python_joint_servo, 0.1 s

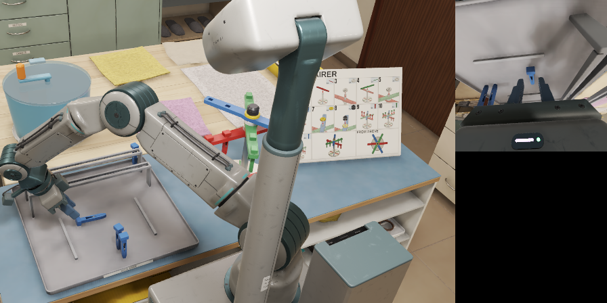R joints -28 61 16 75 -38 73 -28, 549 261 882, -3 -52 -85, 100 -6 0, 31. Torso joints 588. Base. Camera -497 534 1901, 65 -46 -60, -51 -85 10
arm.servo_j([-0.488, 1.072, 0.276, 1.304, -0.670, 1.278, -0.482])
arm.gripper.move(0.031)
torso.move(0.588)
base.move(0.000, 0.000, 0.000)

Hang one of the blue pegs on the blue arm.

arm.servo_j([-0.587, 1.182, 0.234, 1.120, -0.690, 1.460, -0.489])
